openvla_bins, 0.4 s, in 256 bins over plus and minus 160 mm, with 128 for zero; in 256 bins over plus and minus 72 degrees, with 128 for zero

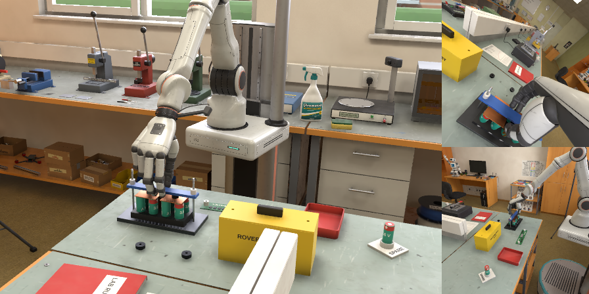R -166 112 1415, -2 94 33, -32 31 -90, 38, tips 22 37 176, 34 96 178, 9 96 178, -14 57 94, -31 56 84. Base. Camera 686, 2 -94 -33

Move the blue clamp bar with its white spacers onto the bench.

128 128 128 128 128 128 53 128 132 128 128 126 128 128 124 128 128 128 128 128 128 128 128 128 128
